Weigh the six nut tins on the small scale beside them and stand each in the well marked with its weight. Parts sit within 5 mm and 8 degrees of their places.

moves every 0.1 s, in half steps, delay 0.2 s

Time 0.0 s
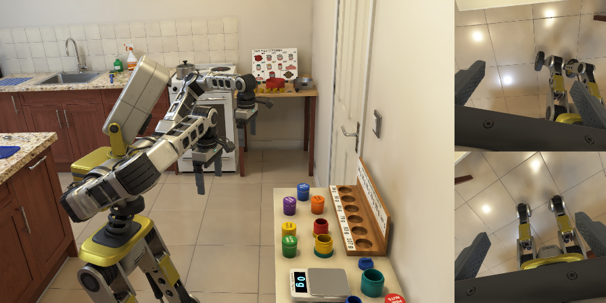C523 R480646524500600500460500408110e443603463 L512644603500600500460500408110e462600654

hold
B500500502
B500500509
B500500517
B500500526
L499500502 B500500535
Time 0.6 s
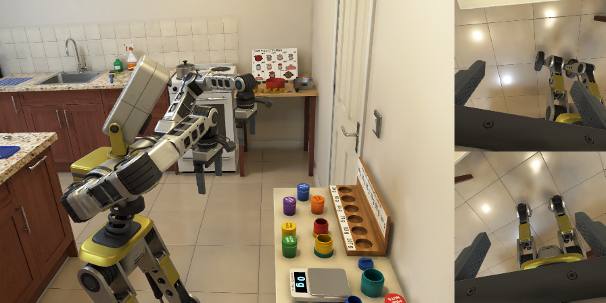C523 R481646526500600500462500407110e446603464 L511644606500600500462500407110e459600656

B500500543
R500500503 B500500549
B500500556
L499500502 B500500562
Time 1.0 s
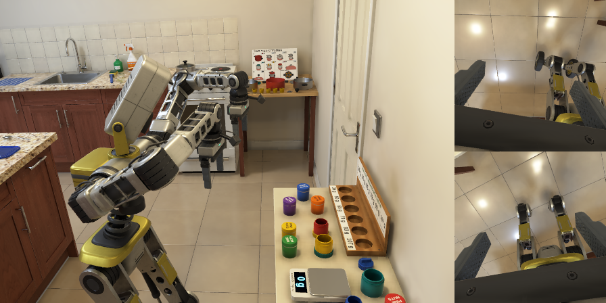C523 R484646536500600500474500403110e457603470 L503644620500600500474500403110e446600662

B500500567
B500500572
B500500576
B500500578
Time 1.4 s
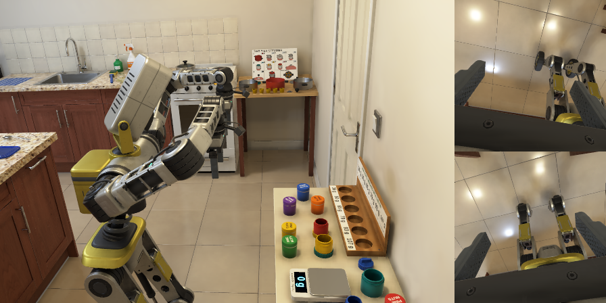C523 R485646554499600500495500400110e472603484 L487644639500600500495500400110e423600670

B500500580
B500500581
L499500502 B500500581
B500500580
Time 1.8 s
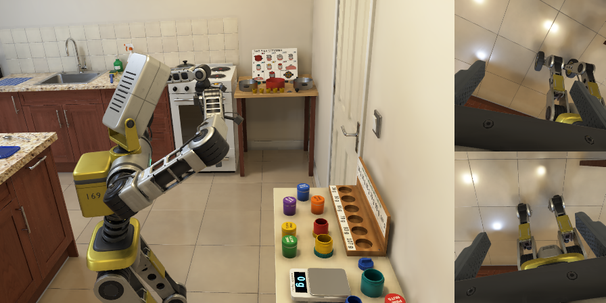C523 R483646575500600500519500402110e487603504 L464644658500600500519500402110e394600672

L500500500 B500500578
B500500575
B500500571
B500500566
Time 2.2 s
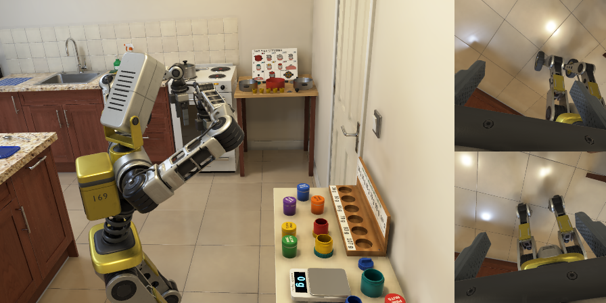C523 R475646594500600500542500409110e496603526 L437644670500600500542500409110e365600667

B500500561
B500500555
B500500548
L503500500 B500500541
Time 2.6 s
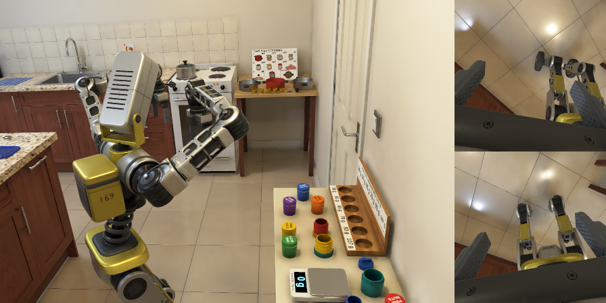C523 R466646607500600500558500419110e500603545 L414644675500600500558500419110e344600658

B500500533
R501500498 B500500525
B500500517
L503500500 B500500508
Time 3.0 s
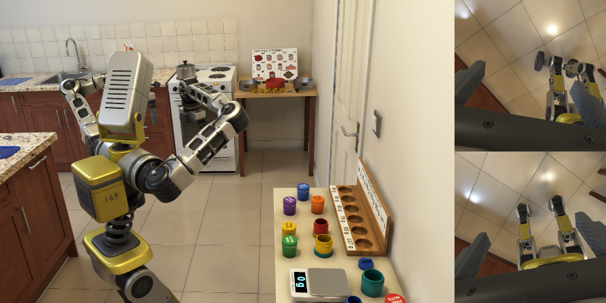C523 R460646614500600500567500425110e500603555 L401644676500600500567500425110e334600652

B503500502
B512500499
B523500499
R505502503 L502502504 B533500500
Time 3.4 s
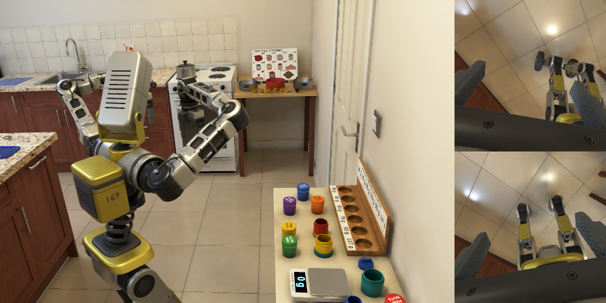C523 R460646615500600500568500426110e502603558 L401644677500600500568500426110e334600652

B542500500
B550500500
B557500500
B562500500
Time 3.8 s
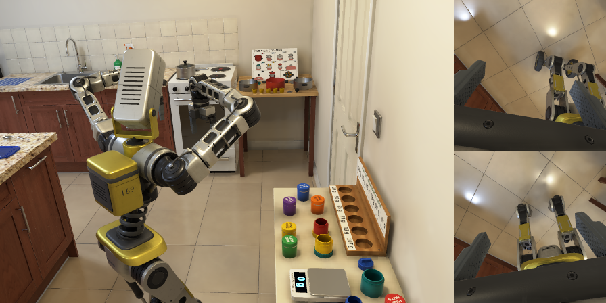C523 R473646628500600500568500426110e515603570 L414644689500600500568500426110e347600664

B565500500
B566500500
B565500500
B563500500
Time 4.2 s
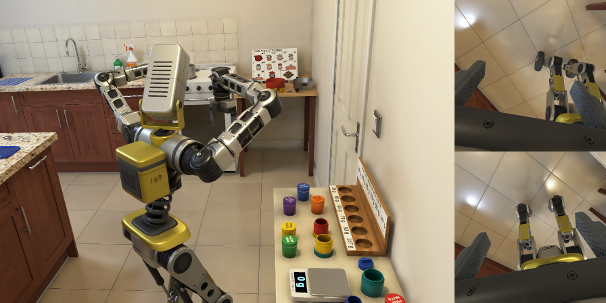C523 R495646647500600500568500426110e535603589 L435644709500600500568500426110e368600684

B559500500
B554500500
B547500500
B539500500
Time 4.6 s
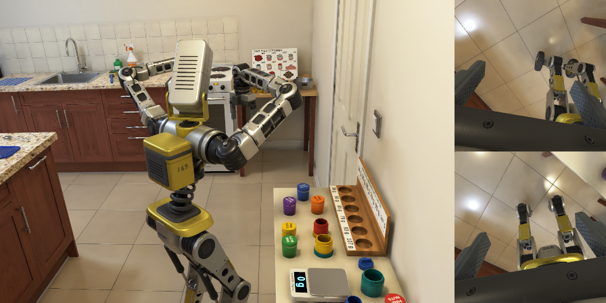C523 R514646665500600500568500426110e555603607 L454644727500600500568500426110e387600702

B529500500
B519500500
hold
B501500494
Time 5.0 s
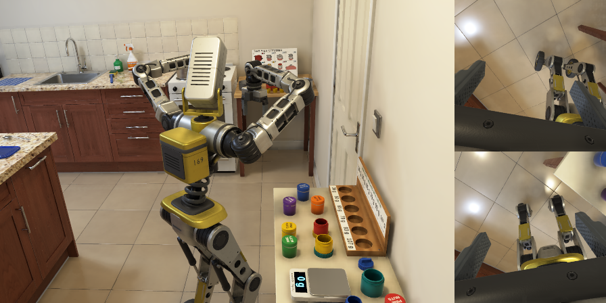C523 R524646675499600500568500426110e565603616 L465644736500600500568500426110e398600711

B499500483
B500500470
L504500501 B501500458
B501500447
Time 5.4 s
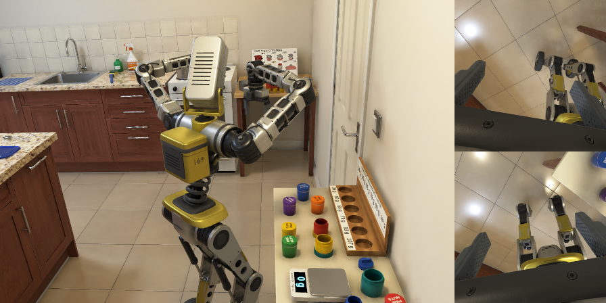C523 R527646671500600500564500423110e565603611 L470644736500600500564500423110e402600714

R501500498 L503500500 B500500438
B500500431
B500500427
B500500426
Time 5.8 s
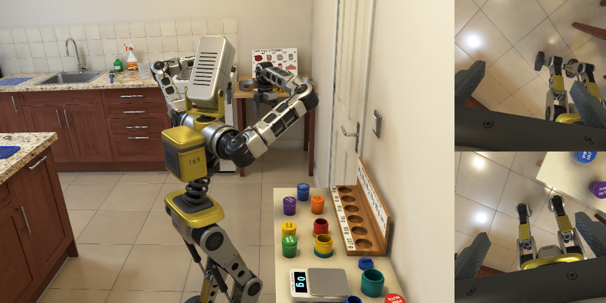C523 R537646659500600500549500413110e563603593 L493644733500600500549500413110e422599724

B500500427
B500500431
B500500437
B500500446
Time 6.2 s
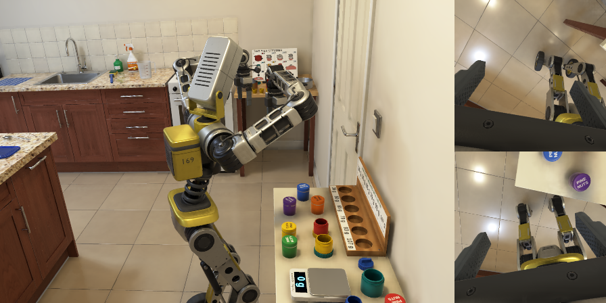C523 R545646642500600500528500404110e556603572 L519644723500600500528500404110e448599730

B500500457
B500500469
L499500502 B500500482
hold
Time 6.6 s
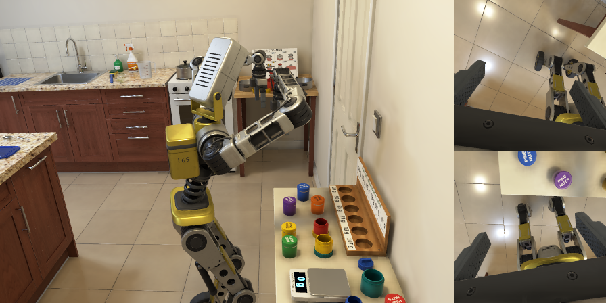C523 R548646630500600500515500401110e550603559 L534644715500600500515500401110e464599732

R499500502 L496500502
hold
hold
hold
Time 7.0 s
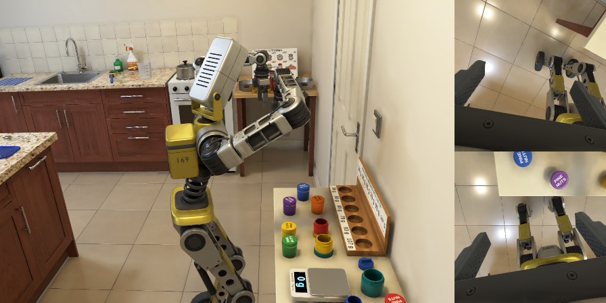C523 R548646630500600500514500401110e549603559 L534644714500600500514500401110e465600732

R503510482498508499500
R505520462497518498495
R507532437496532495500
R509540421495544494495
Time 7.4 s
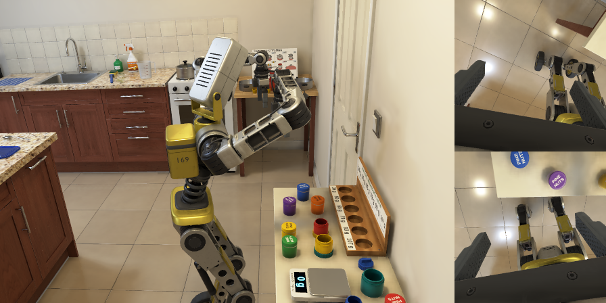C523 R549648626500600499507499400106e549604555 L534644714500600500514500401110e465600732

R508542418492550494500
R509540421490550493497e486500439
R508536425491550492500e483498444
R506534429491552492497e484504450
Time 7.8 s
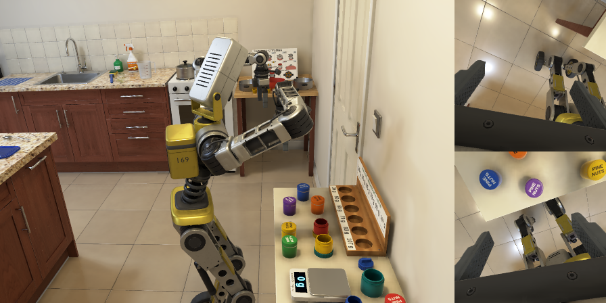C523 R551658608504600492472494404098e547605540 L534644714500600500514500401110e465600732

R506534431492552494500e483506454
R507534434492552494500
R507532434491552492500
R504532435491552492495
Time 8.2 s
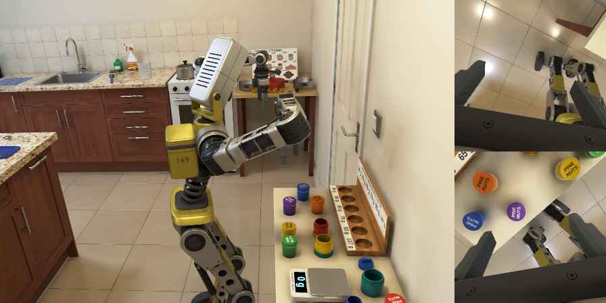C523 R552665593505599485436491423095e543606530 L534644714500600500514500401110e465600732

R501532435492550494500
R500532434492550494497
R499532431491552492500
R496532432491552492497e475514458
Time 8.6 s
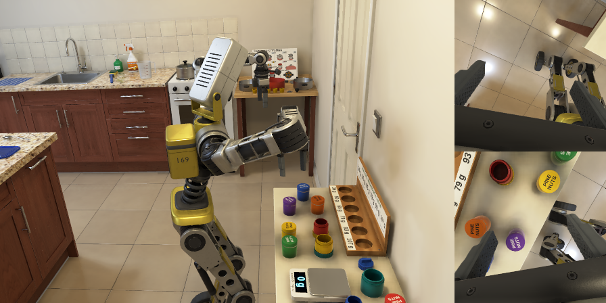C523 R552672578502597477412491454087e540610520 L534644714500600500514500401110e465600732

R493534429491552492500e472516456
R491536425491552492496e470524452
R484538421492552494500e463532445
R478542419492548494500
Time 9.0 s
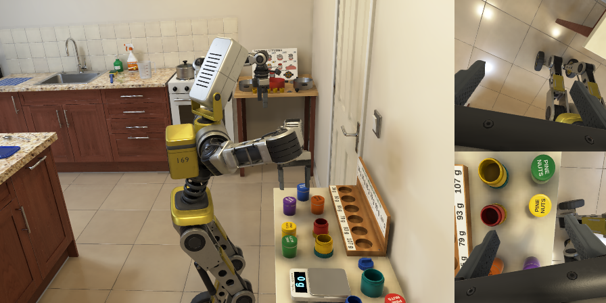C523 R551680563498595470400495493080e534614510 L534644714500600500514500401110e465600732

R477554421492540494500
R477570428493530495500
R482582446497516498500
R488586465500506500497e480558476
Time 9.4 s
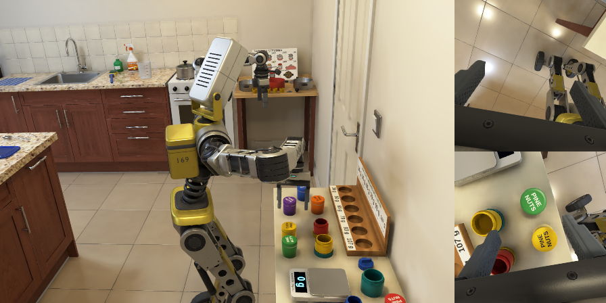C523 R545692545491594467403500524080e524625498 L534644714500600500514500401110e465600732

R494572484500500500500e495550489
R499550494
R500524500
hold
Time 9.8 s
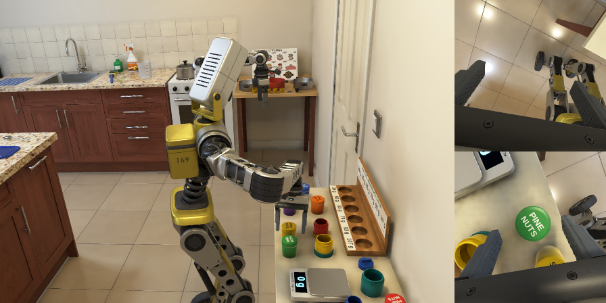C523 R544708541491594467404500527077e522635495 L534644714500600500514500401110e465600732

hold
hold
R497510500
R496524499
R495536494e498522496
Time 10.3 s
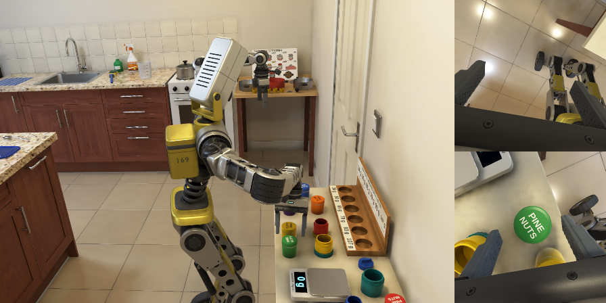C523 R544709541491594467404500526077e522635496 L534644714500600500514500401110e465600732

R496538488
R496532488
R497522493
R498512496
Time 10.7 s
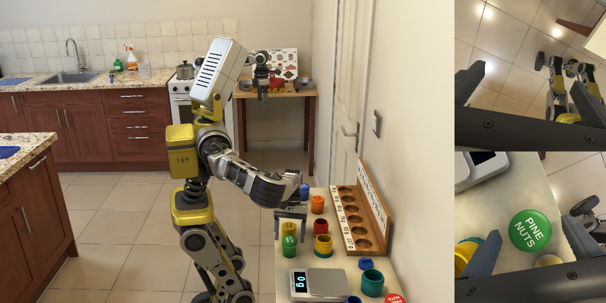C523 R542716539491594467404500527077e522639495 L534644714500600500514500401110e465600732

hold
hold
R500498503500500500460
R502498501500500500460
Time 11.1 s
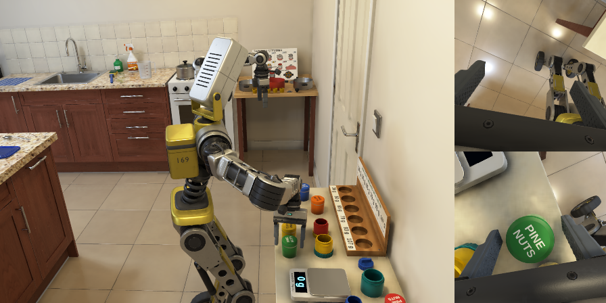C523 R542719538491594467404500526077e521639495 L534644714500600500514500401110e465600732

R500500500500500500460
R500500500500500500490
R500500500500500500490
R500500500500500500490
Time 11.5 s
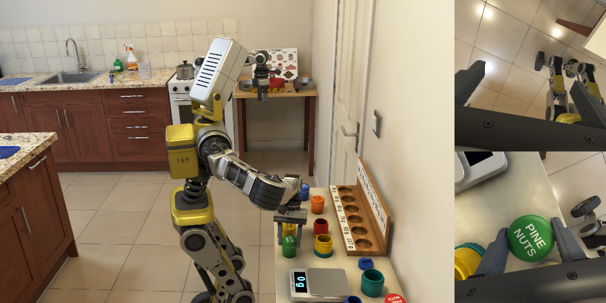C523 R542718538491594467404500527053e521639495 L534644714500600500514500401110e465600732

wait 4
R502482497
R507464490500498500500
R519460472500492500500
R533466452500484500500
R546474430500474500500
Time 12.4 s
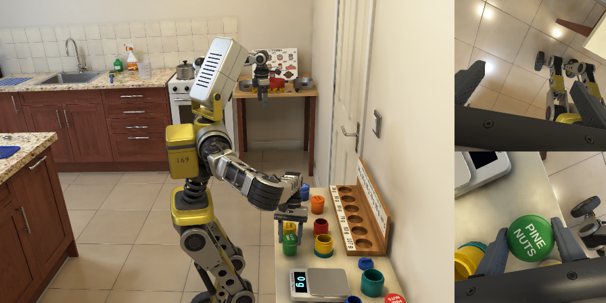C523 R543714537491594467403500525053e517639493 L534644714500600500514500401110e465600732

R552482412498466499500
R550486403498462499500
R546486403498462499500
R541488407498464499500
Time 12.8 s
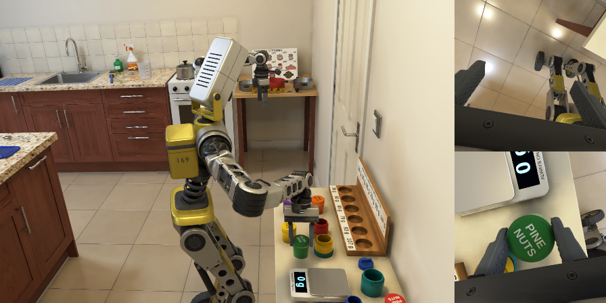C523 R553709520499594466400500504053e503641488 L534644714500600500514500401110e465600732

R537492416500470500500
R525504439499478502500
R514514466497488500500
R505510486498494499500
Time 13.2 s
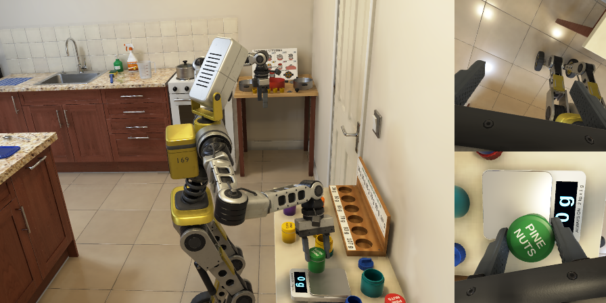C523 R562707501507594467402500480053e494644486 L534644714500600500514500401110e465600732

hold
R500500500
hold
hold
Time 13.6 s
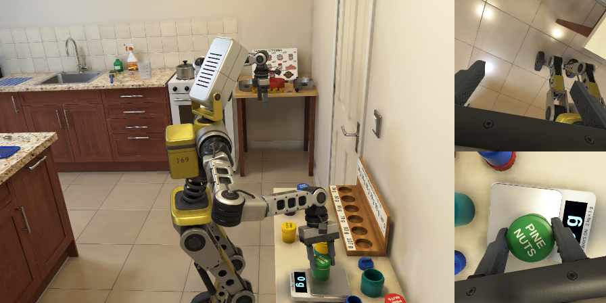C523 R563709498508594467403500476053e494644486 L534644714500600500514500401110e465600732

R500506503
R499512502
R500514500
R500512500
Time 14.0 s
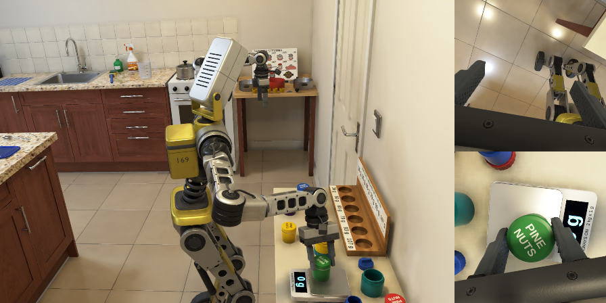C523 R563710498508594467403500476053e494644486 L534644714500600500514500401110e465600732

R500508500
R500506500500500500515
hold
hold
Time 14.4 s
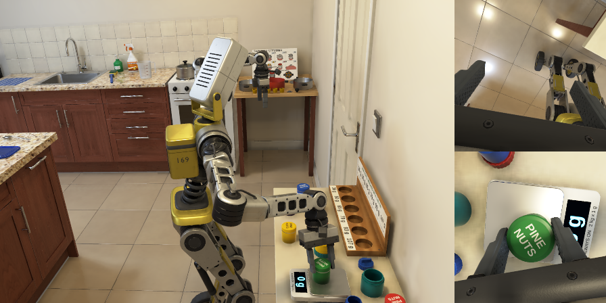C523 R563712498508594467403500476064e495644486 L534644714500600500514500401110e465600732

hold
hold
hold
hold
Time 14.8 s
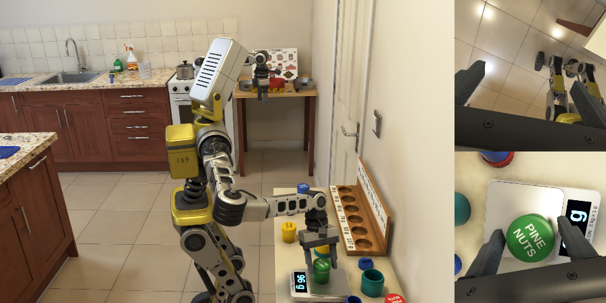C523 R563712498508594467403500476068e495644486 L534644714500600500514500401110e465600732

hold
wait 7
R500500500500500500460
R500500500500500500460
R500500500500500500460
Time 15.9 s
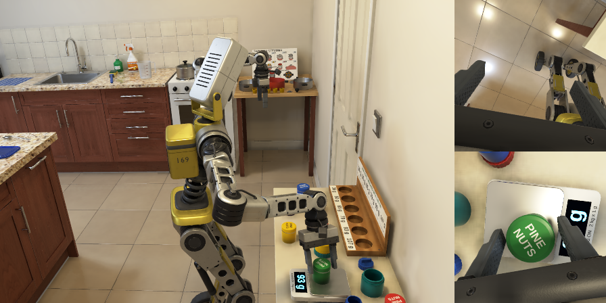C523 R563712498508594467403500476068e495644486 L534644714500600500514500401110e465600732

R500500500500500500490
R503492502500500500490
R505476506500500500490
R517462521500496500500
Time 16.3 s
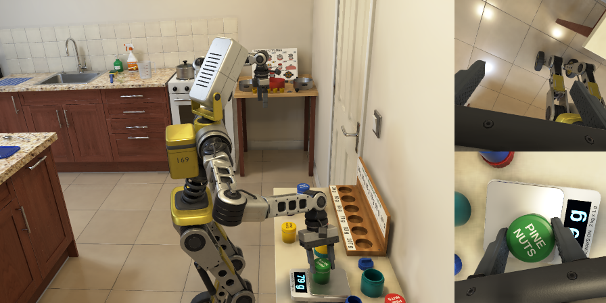C523 R563712498508594467403500476052e495644486 L534644714500600500514500401110e465600732

R534456546500486500500
R551462567500472500500
R562474579500460500500
R565484585500454500500e572472526
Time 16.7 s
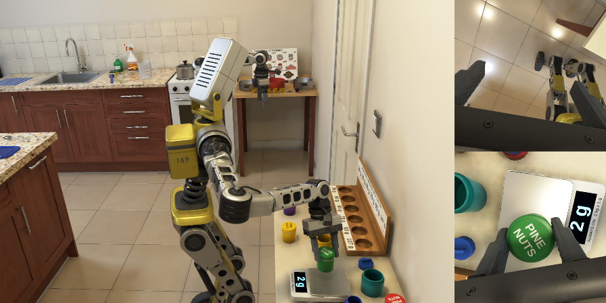C523 R570703507512594468406500466052e502641487 L534644714500600500514500401110e465600732

R565492585500450500500e569472526
R564494583500448500500e566478531
R563496585500448500500e562482533
R564494586500448500500e561482538
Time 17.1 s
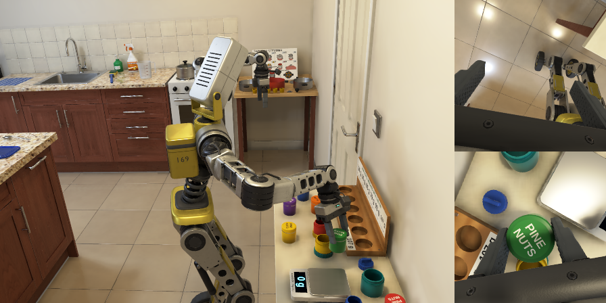C523 R584701525522594474425500434052e518636493 L534644714500600500514500401110e465599732

R566494587500450500500e562484543
R564500586500458500500e566486553
R564506586501468498500e565488560
R559516580501480498500e561498562
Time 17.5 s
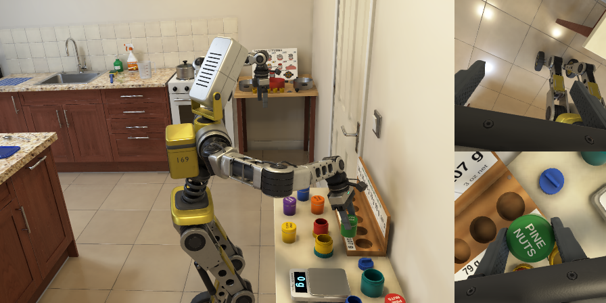C523 R599701544530594484454499411052e533632503 L534644714500600500514500401110e465600732

R550530569
R538540551500498500500
R521540529
R508532510
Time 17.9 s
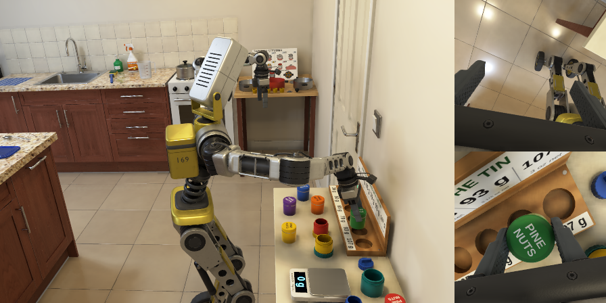C523 R610707559531594487463499407052e545634517 L534644714500600500514500401110e465600732

R502516501
hold
hold
R502502501
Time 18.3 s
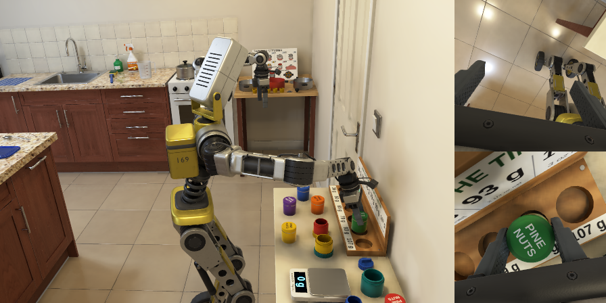C523 R611711561532594487463500407052e547636519 L534644714500600500514500401110e465600732

R504504501
R502506501
R500508500
R500514500
R500518500
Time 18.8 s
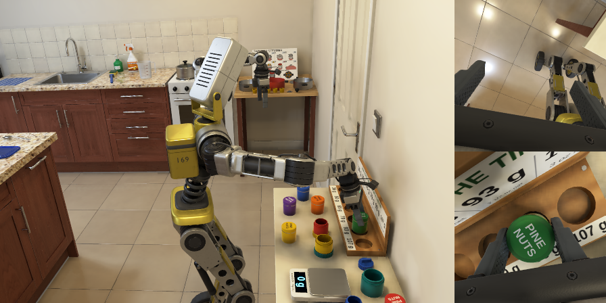C523 R612712561532594487462500407052e547636519 L534644714500600500514500401110e465600732

R500518500
R500516500
R500514500
R500510500
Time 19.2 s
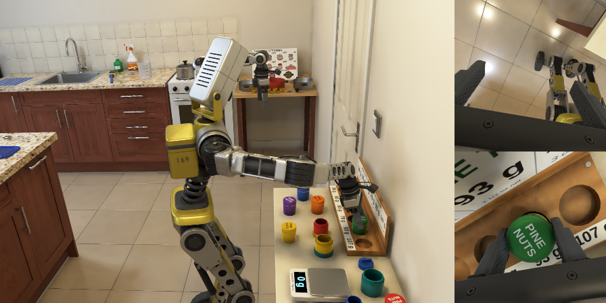C523 R612716561532594487462500407052e548638520 L534644714500600500514500401110e465600732

hold
hold
R500500500500500500510
R500500500500500500508
hold
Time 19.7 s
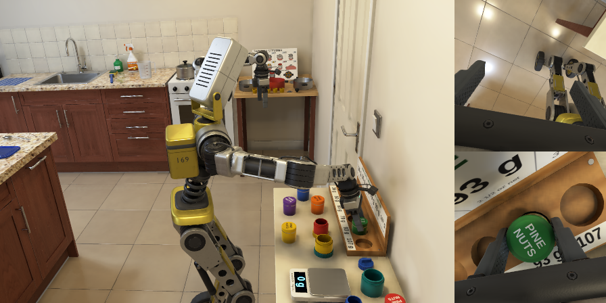C523 R612717561532594487462500407052e548639520 L534644714500600500514500401110e465600732

hold
R500496500
R500478500
R500460497
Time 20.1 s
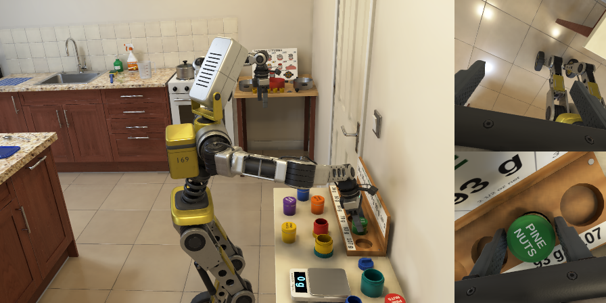C523 R612717561532594487462500407060e548639520 L534644714500600500514500401110e465600732

R497450493
R498452486500500500503
R497468462
R496486436
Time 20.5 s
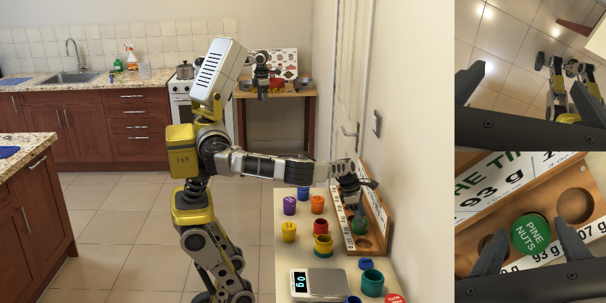C523 R612709560532594487462500407061e546635517 L534644714500600500514500401110e465600732

R493498412502502501500
R493500398500502500503e452500447
R494500393500502500500e451500451
R492500392500502500500
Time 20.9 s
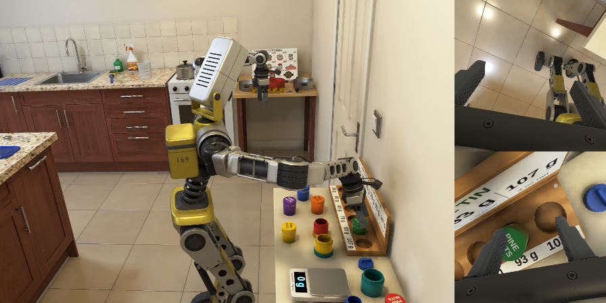C523 R610706544532594487462500408066e537635507 L534644714500600500514500401110e465600732

R492502392
R492502392500502500504
R492502392
R492500392500502500500
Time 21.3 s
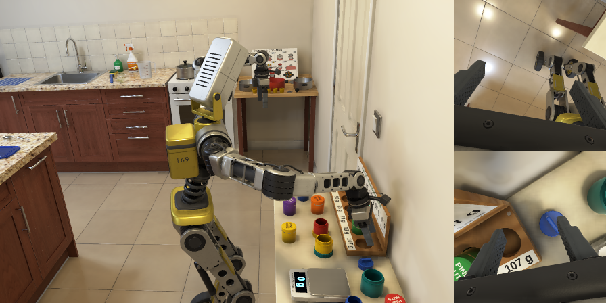C523 R609706521532594487461500408070e526637498 L534644714500600500514500401110e465600732

R492500392500504500500
R492500392498504499505
R491502394
R491502394
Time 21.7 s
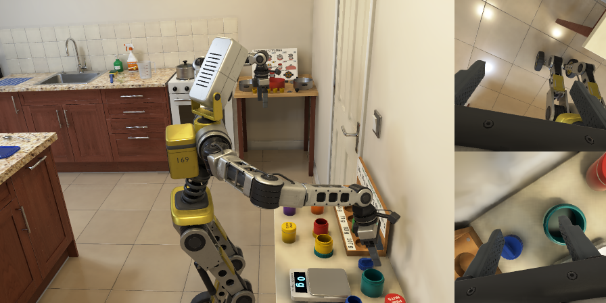C523 R607706497531594487459501409075e519639494 L534644714500600500514500401110e465600732

R493500398500502500500
R494502408e507500505
R495508433e511498505
R499512460
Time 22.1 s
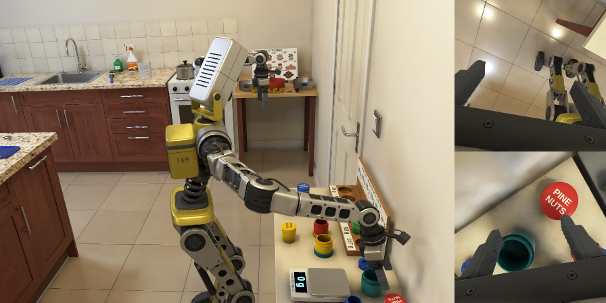C523 R604706474531594486458501409075e518640493 L534644714500600500514500401110e465600732

R498510482
R499504494
hold
hold
